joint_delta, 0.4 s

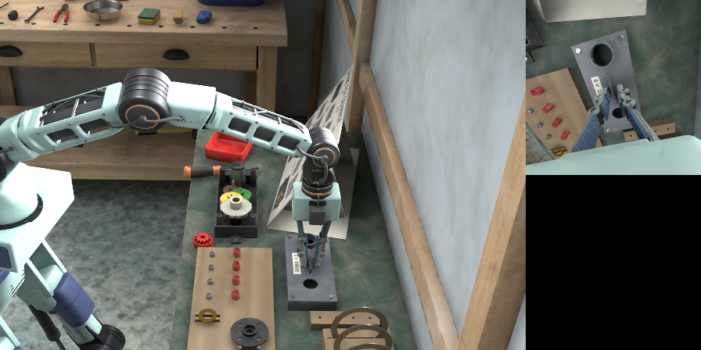R joints -1 60 19 57 -19 66 -84, 675 113 51, -1 -1 -100, 97 23 -1, 17. Torso joints 367. Base. Camera 799 -1054 1051, -16 81 -56, 98 22 3

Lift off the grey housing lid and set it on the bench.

R500497500501500503500505 B500500500
